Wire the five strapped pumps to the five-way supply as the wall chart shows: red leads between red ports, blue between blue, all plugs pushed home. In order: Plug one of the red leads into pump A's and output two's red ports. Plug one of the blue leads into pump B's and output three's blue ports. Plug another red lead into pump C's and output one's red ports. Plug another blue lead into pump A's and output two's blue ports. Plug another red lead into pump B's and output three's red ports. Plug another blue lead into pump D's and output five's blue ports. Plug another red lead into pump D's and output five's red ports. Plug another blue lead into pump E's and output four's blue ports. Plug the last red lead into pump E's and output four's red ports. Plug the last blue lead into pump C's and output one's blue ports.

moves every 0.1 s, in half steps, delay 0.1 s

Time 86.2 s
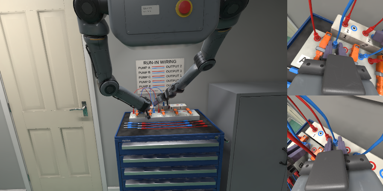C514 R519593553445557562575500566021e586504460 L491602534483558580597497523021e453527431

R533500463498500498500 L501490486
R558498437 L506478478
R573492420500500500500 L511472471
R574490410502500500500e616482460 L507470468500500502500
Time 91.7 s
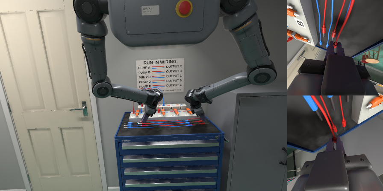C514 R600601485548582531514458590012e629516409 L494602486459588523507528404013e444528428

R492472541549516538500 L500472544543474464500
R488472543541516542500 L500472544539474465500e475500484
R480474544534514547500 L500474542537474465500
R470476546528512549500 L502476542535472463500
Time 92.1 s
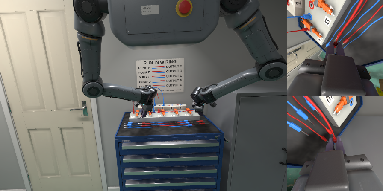C514 R597595494531577556541436565012e634512404 L494595496477587544536550421013e436527425

R458476545524512550500 L504476547533474463500
R438476545520512552500 L504478545530474460500
R418478545516510552500 L504478543526474458500
R394478547512508551500 L504480545524476456500
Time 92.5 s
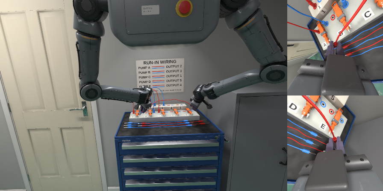C514 R588589504508573568570447548012e632515399 L495590506490578562566552446013e435529417

R377476548510508551500 L508482547522480454500
R371476547508508549500e434540524 L508484545518482451500
R371478549506508547500e429538532 L508484543514482449500
R387482554504508543500 L510488543512486449500
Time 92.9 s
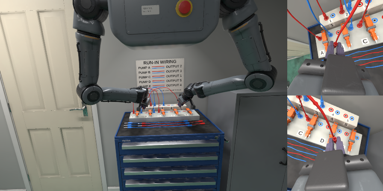C514 R562584514485566574588475540012e619524402 L496586516504568573589531466013e437532409

R406488562503506534500 L510496543510490455500
R429496580502504520500 L510512541507494468500
R446502594501502510500 L510524541503498484500
R458506595 L509528539501500494500
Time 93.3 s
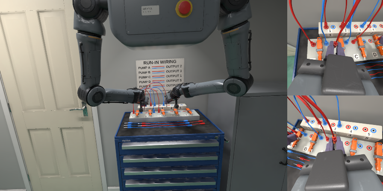C514 R540582529473558577594498535012e602529412 L498585525518558579597503476013e441533408

R468510586 L509530531
R476510570 L508526525
R483506553 L506518519
R492504527
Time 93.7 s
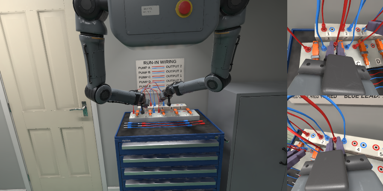C514 R532583548472558577594500535012e589527429 L500591533519557580597500476013e446532415

hold
L500502498
hold
hold
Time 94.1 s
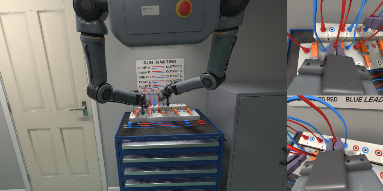C514 R531584552472558577594500535012e586525433 L500592534519557580597500476013e447532416

hold
hold
R500498502
hold
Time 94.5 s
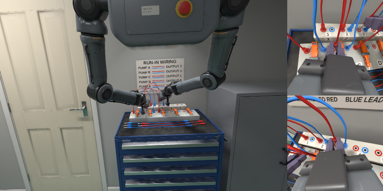C514 R531584552472558577594499535012e586525433 L501592534519557580597500476013e447532416

hold
R500502500
R500506498 L498506498500500498500
R500508498500500502500 L498512496500498498500
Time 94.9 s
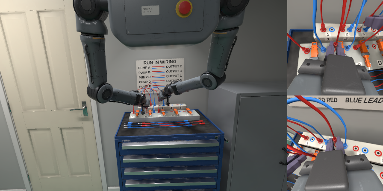C514 R531584552472558577594499535012e586525433 L501592534519557580597500476013e447532416

R500516498 L498516496
R500520500 L500518498
R500512500
L498508496498500500500
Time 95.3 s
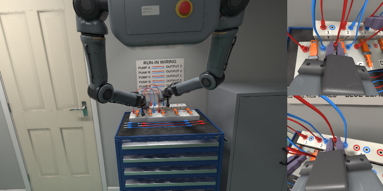C514 R531587552471557577594500535012e585525433 L500595534519557580597499477013e448532416

hold
hold
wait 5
R500514496498500498500 L498516496496500502500
R501526494496500498500 L499528494
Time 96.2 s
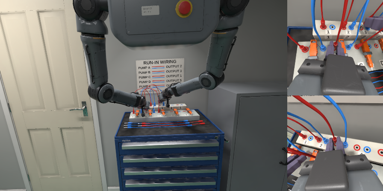C514 R531587552471557577594500535012e585525433 L500596534520556580597499477013e448532416

R501534494 L499534492496500502500
R501540492 L499542492
R503538490494500497500 L497540490494500501500
R503536488 L497538486492500501500
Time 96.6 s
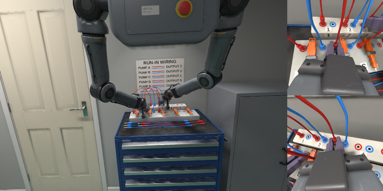C514 R531592552472558577594500535012e582525434 L500600534520557580597499477013e450532418

R503528488 L497530486
R503526488 L497524486
R501516492496500498500 L497516488496500502500
R501508494498500500500 L499506492498500500500
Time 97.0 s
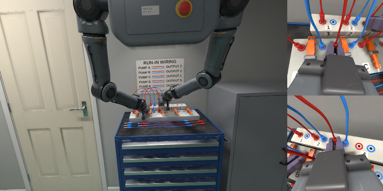C514 R531593552472558577594500535012e582525435 L500602534520557580597499477013e451532418

R501506494 L499504492
R500504496
hold
hold
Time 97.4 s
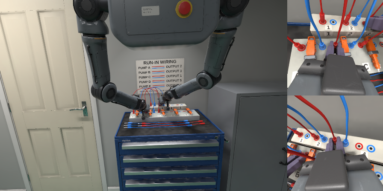C514 R531593552471558577594500535012e582525435 L500602534520557580597499477013e451532418

L500502498500500500500
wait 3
R500504496498500500514 L500502496500500500514
R500504496498500500509 L500502498500500500508
hold
hold
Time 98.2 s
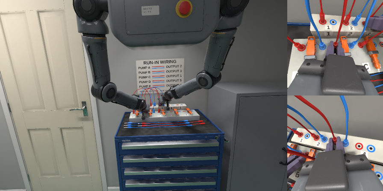C514 R531593552471558577594500535012e582525435 L500602534520557580597499477013e451532418

R500504496
L506500497
hold
R498502500500500500500
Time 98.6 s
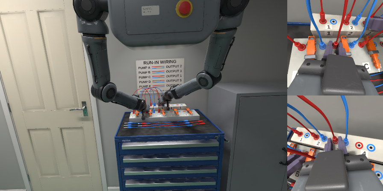C514 R531594552472558576594500535021e582525435 L500602534519557580597499477021e451532418

R503500488 L500496496
R513498463 L497490484498500500500
R525494438 L494482471
R529490420 L491476467
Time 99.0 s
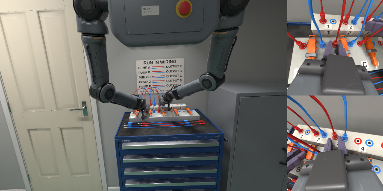C514 R533593546472558576594500535021e585527431 L500601532520557580597499477021e450532416

R530490414500500498500 L491472467500500502500
R532492410501498492500 L487472465497502508500
R532494410501494484500 L484478458494504520500
R527502418501490468500 L474490452491508535500
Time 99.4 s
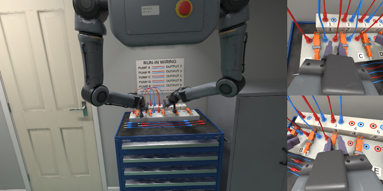C514 R540591526474560576593496536021e597531413 L497594523518560578597503476021e444533408

R520508429500486452500 L466502447486514549500
R515510437499480444500e533492493 L456508446481516557500
R515514439497476442500e530490505 L451512444475518558500
R515514441493474441500e523490512 L449512443471520554500
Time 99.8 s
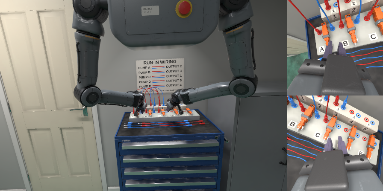C514 R545593510487567573580464547021e607529405 L489595511501572569587534463021e436532406

R511514443489472443500 L443512445469522552500
R513514443485472446500 L441512445466522549500
R513514443478474448500 L441512445462524545500
R511514445472474449500 L438512446460526543500
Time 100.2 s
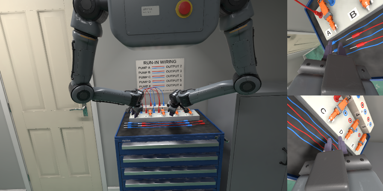C514 R548596497503576565547442566021e611527408 L477597498481584551561551439021e427529411

R507514444468476451500 L434512446458526541500
R509514445462482453500 L434512446455526538500
R509514445456486454500 L432512446453528536500
R507512446450490455500 L430510448451530534500
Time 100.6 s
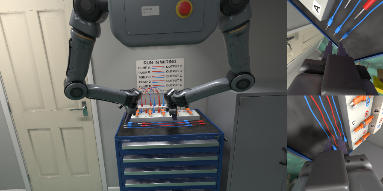C514 R550599483524586545514451586021e610526417 L463600486463589528532540414021e420526414

R506512448445496457500 L432512446451530532500
R504514452445502459500 L438516450455528530500
R502518458453504466500 L449518461462524523500
R500522474470504477500 L468522477475516514500
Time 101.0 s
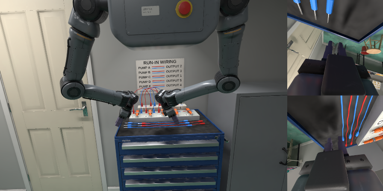C514 R551602472550586511502487599021e598528423 L449603474447584508504512401021e417525412

R501522488483504488500 L487522487487508507500
R502512496492502495500 L496512496
hold
L500500500
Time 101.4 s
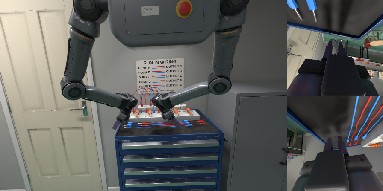C514 R552606469557582500503498600021e589530423 L445606472443582503498503400021e418525412

hold
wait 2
R500500502
hold
hold
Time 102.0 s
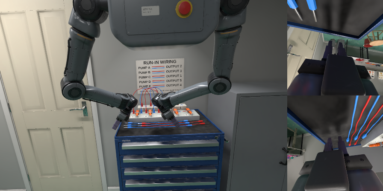C514 R552606470557582500503498600021e589529423 L446606472443582503498503400021e418525412

hold
B502498500
B507488500
B514475500
R508498505 B520463500
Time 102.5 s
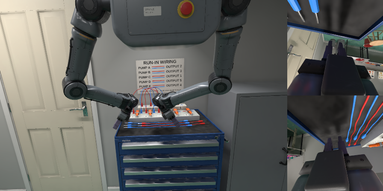C514 R554606471557582500503498600021e591529424 L448606474443582503498503400021e420525413

B524457500
B523459500
B519467500
B511480500
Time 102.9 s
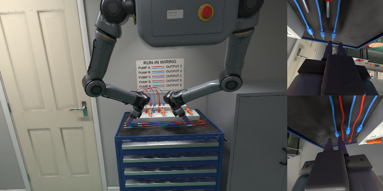C514 R574606482557582500503498600021e609529434 L468606484443582504498503400021e438525422

hold
hold
hold
hold
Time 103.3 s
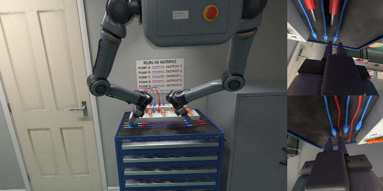C514 R576606483557582500503498600021e614529437 L470606485443582503498503400021e443525425

hold
hold
R498512498500498500500 L498510500
R496524496 L496522498
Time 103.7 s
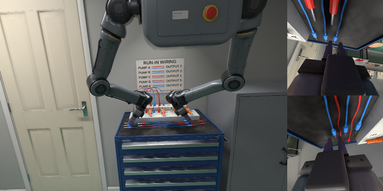C514 R576606483557582500503498600021e614529436 L470607485443582504498503400021e443525425

R497526494500498500500 L496524498
R498522498 L498522500500500502500
R498520498 L502520500
R498516496 L502516500
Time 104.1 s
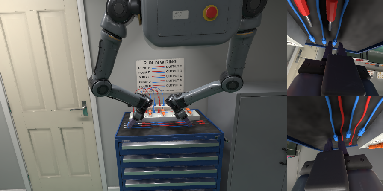C514 R575612482557582501501498600021e611530435 L469612485442582503498503400021e445526425

R501510494
L500502502
hold
hold
R500502500500500500479 L500500500500500500479
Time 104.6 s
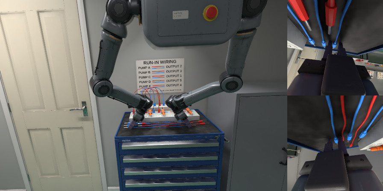C514 R575613482557582501501498600021e610530435 L470613485442582503498502400021e446526426

hold
hold
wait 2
R502502504502500500500
R502490502504500502500 L500490500504498498500
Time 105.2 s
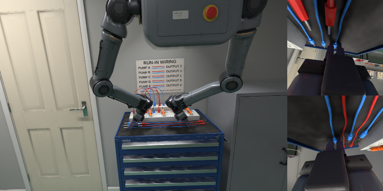C514 R575613482557582501501498600013e610531435 L470613485442582503498503400013e446526426

R502472504506500505500 L500468502510496499500
R503462508509502511500 L501456508526492496500
R505464514514506521500 L505456516549484492500
R507474517520508528500 L506462519557480487500
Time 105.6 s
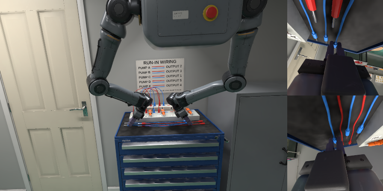C514 R576608483553584504502494600013e615530434 L470607486444582510502513401013e440524426

R506480519522508528500 L508470519558480483500
R506480521524508526500 L508474521556482479500
R506480523526512526500 L508474525554484475500
R506480523528514526500 L510476525553486468500
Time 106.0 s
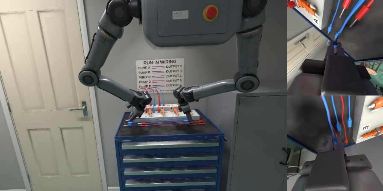C514 R577603487535592516511479597013e626530427 L472600491450578539520554418013e429512438

R508480523528516526500 L512478525549490464500
R508480525528518525500 L516478525543494462500e512474549
R506480525528520525500 L522480528540498459500
R506480525526520524500e497504446 L527480530536500457500e500504496
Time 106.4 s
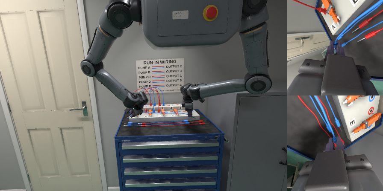C514 R578598492519593532529463588013e631530416 L475594497467570563544571445013e429503453

R506480525524522524500e489506445 L537480533532504457500e492510477
R504480526524522524500 L543482532528506458500
R504482526524522524500 L558482531524508458500
R504482526522522524500 L574482530520510458500
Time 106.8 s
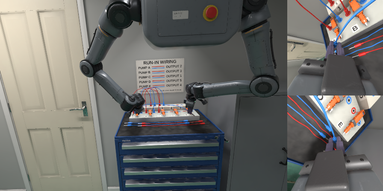C514 R579593498508588547551455574013e630531405 L483590504489559580566564461013e428504451

R504482526520522526500 L592482530514512459500e519508512
R504482526520520528500 L608484531509514461500e530510521
R504482528518518530500 L624484531505514462500e540514524
R502482526515518531500 L632486528499514464500e548516526
